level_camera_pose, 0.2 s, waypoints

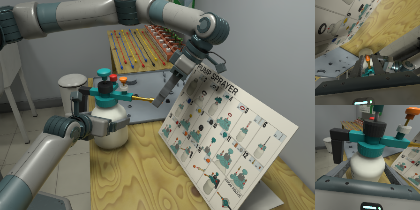R -166 500 755, 28 42 86, 95 1 -31, 117. L 3 401 703, -54 84 3, -28 -14 -95, 31. Base. Camera 593, 0 51 86, 100 0 0
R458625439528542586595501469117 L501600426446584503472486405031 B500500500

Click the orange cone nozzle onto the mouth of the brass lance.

R458625439528542586595501469107
